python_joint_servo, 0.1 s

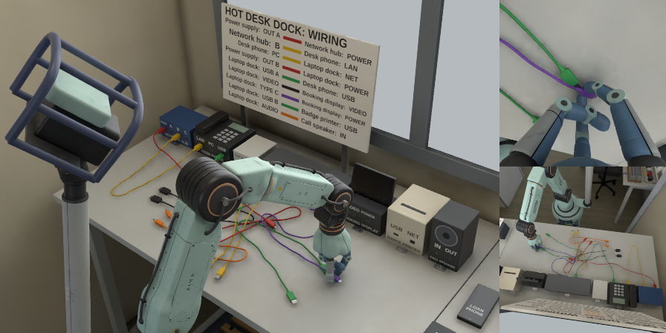R joints 14 9 102 4 55 75, 456 -103 18, 1 0 -100, -2 -100 0, 20, tips 0 29 102, 12 4 149, -12 5 149. Torso joints 41. Base. Camera -501 -759 1179, 59 56 -58, 65 -76 -7
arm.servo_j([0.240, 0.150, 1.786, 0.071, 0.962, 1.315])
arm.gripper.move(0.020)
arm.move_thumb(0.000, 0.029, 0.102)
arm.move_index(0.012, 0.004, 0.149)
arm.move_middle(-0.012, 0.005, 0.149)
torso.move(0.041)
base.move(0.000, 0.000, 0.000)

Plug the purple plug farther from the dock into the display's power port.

arm.servo_j([0.240, 0.155, 1.790, 0.075, 0.955, 1.313])
arm.gripper.move(0.005)
arm.move_thumb(0.000, 0.028, 0.102)
arm.move_index(-0.009, 0.002, 0.139)
arm.move_middle(-0.004, 0.002, 0.146)
